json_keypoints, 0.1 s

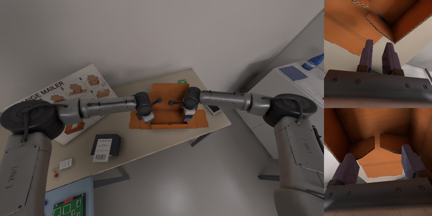R 507 -204 80, 0 0 -100, 99 -11 0, 80. L 496 33 103, 0 0 -100, -92 -39 0, 21. Base. Head -9 60. Camera 226 -11 678, 49 -8 -87, -16 -99 0
{"right": {"points": [507.4, -204.8, 199.6, 457.9, -198.7, 79.6, 556.9, -210.1, 79.6]}, "left": {"points": [495.7, 32.8, 223.0, 476.9, 24.6, 103.0, 514.6, 40.4, 103.0]}, "base": [0.0, 0.0, 0.000], "head": [-0.158, 1.049]}

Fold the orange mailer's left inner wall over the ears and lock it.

{"right": {"points": [506.0, -205.1, 187.8, 454.2, -199.1, 68.6, 554.0, -210.7, 67.0]}, "left": {"points": [505.4, 62.6, 223.0, 497.1, 57.0, 103.0, 514.0, 67.7, 103.0]}, "base": [-0.1, 0.0, 0.000]}
